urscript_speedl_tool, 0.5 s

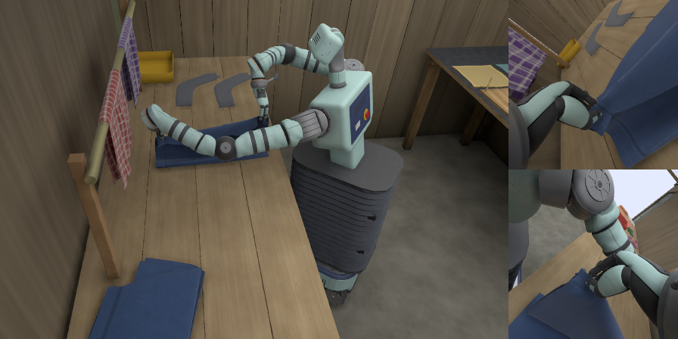R 66 882 1338, 0 100 0, 14 0 -99, 0, tips 14 40 101, 18 49 105, 2 44 105. L -345 989 1313, 1 100 1, 23 1 -97, 0, tips 15 -38 101, 17 -51 105, 2 -46 104. Base. Camera 1893, 2 66 75, 100 -4 0

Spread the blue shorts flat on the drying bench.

speedl(in_tool([0.000, -0.030, 0.011, 0.00, 0.00, 0.00]), a=5) # right
rq_move(255) # right
set_thumb([0.000, 0.000, 0.000]) # right
set_index([0.000, 0.000, 0.000]) # right
set_middle([0.000, 0.000, 0.000]) # right
speedl(in_tool([0.000, -0.007, 0.006, 0.00, 0.00, 0.00]), a=5) # left
rq_move(255) # left
set_thumb([0.000, 0.000, 0.000]) # left
set_index([0.000, 0.000, 0.000]) # left
set_middle([0.000, 0.000, 0.000]) # left
set_base([0.000, 0.000, 0.000])
